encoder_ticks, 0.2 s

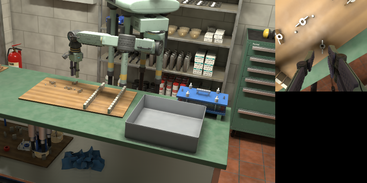R joints 50 106 93 104 75 84 -72, 122 -484 84, 1 0 -100, -98 -18 -1, 31. Torso joints 603. Base. Camera 1988 -1041 870, -80 43 -42, 45 89 7
2614,3258,3104,3226,2896,3003,1224,31,603,0,0,2048

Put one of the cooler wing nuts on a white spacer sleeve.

2618,3247,3116,3224,2911,2987,1221,31,603,0,0,2048
